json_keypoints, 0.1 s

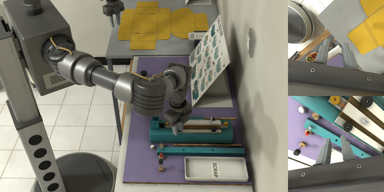R 405 -483 917, 1 0 -100, 97 24 1, 22. L 510 340 986, 0 0 -100, 99 11 0, 28. Base. Camera -142 -1332 1973, 33 69 -65, 88 -47 -6
{"right": {"points": [404.2, -482.4, 1036.6, 384.6, -488.0, 916.5, 425.4, -477.8, 916.7]}, "left": {"points": [509.3, 339.7, 1105.7, 533.6, 342.6, 985.7, 485.5, 337.1, 985.6]}, "base": [0.0, 0.0, 0.000]}

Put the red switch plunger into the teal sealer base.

{"right": {"points": [352.9, -492.3, 1018.3, 332.3, -487.6, 898.3, 373.3, -496.7, 898.3]}, "left": {"points": [510.0, 340.1, 1104.7, 534.3, 343.0, 984.7, 486.2, 337.5, 984.6]}}
